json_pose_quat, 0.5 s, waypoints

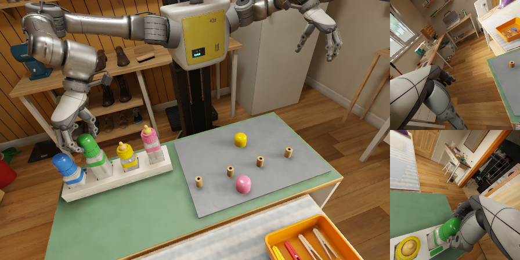R 498 -596 1030, 0 0 -100, 59 -81 0, 39, tips 14 23 134, 26 78 135, 7 79 135, -11 45 62. L 530 241 1096, 0 0 -100, -96 -29 0, 104, tips 9 10 133, 25 -112 135, 7 -113 135, -11 -113 131. Base. Camera 1024 -445 1413, -70 26 -66, 42 90 -9
{"right": {"position": [0.498, -0.596, 1.030], "rotation": [0.000, 0.951, 0.311, 0.000], "gripper": 0.039, "thumb": [0.014, 0.023, 0.134], "index": [0.026, 0.078, 0.135], "middle": [0.007, 0.079, 0.135], "ring": [-0.011, 0.045, 0.062]}, "left": {"position": [0.530, 0.241, 1.096], "rotation": [0.002, -0.803, 0.596, 0.000], "gripper": 0.104, "thumb": [0.009, 0.010, 0.133], "index": [0.025, -0.112, 0.135], "middle": [0.007, -0.113, 0.135], "ring": [-0.011, -0.113, 0.131]}, "base": [0.000, 0.000, 0.000]}

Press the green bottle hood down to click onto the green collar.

{"right": {"position": [0.498, -0.596, 1.025], "gripper": 0.024, "thumb": [0.015, 0.034, 0.131], "index": [0.025, 0.072, 0.134], "middle": [0.007, 0.073, 0.133], "ring": [-0.011, 0.047, 0.060]}, "left": {"rotation": [0.001, -0.803, 0.596, 0.000]}}
